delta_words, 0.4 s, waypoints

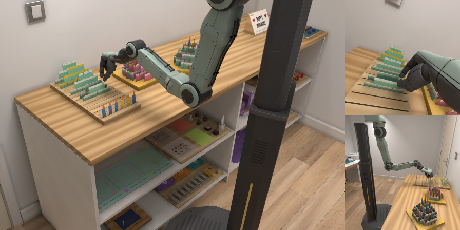R -288 800 1495, -36 93 1, -53 -21 82, 0, tips 19 43 149, 22 70 150, 8 53 89, -13 48 79. Base. Camera 914, 2 56 83, 100 -4 0

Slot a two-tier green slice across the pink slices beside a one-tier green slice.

R down 27 tipaway 0 open 1t500500500i500500500m500500500r500500500 B500500500
